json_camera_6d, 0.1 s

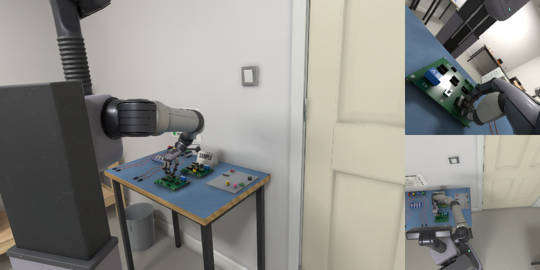R -148 179 1181, -8 98 17, -79 5 -62, 14, tips 10 25 104, 20 50 106, 6 53 105, -9 36 48. Base. Camera 495, -7 -97 -25
{"arm": {"position": [-0.148, 0.179, 1.181], "rotation": [0.613, 0.181, -0.769, -0.786, 0.047, -0.616], "gripper": 0.014, "thumb": [0.010, 0.025, 0.104], "index": [0.020, 0.050, 0.106], "middle": [0.006, 0.053, 0.105], "ring": [-0.009, 0.036, 0.048]}, "base": [0.000, 0.000, 0.000]}

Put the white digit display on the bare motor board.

{"arm": {"position": [-0.148, 0.179, 1.181], "rotation": [0.613, 0.181, -0.769, -0.786, 0.047, -0.616], "gripper": 0.021, "thumb": [0.010, 0.021, 0.104], "index": [0.020, 0.054, 0.106], "middle": [0.006, 0.056, 0.106], "ring": [-0.009, 0.036, 0.048]}, "base": [0.000, 0.000, 0.000]}
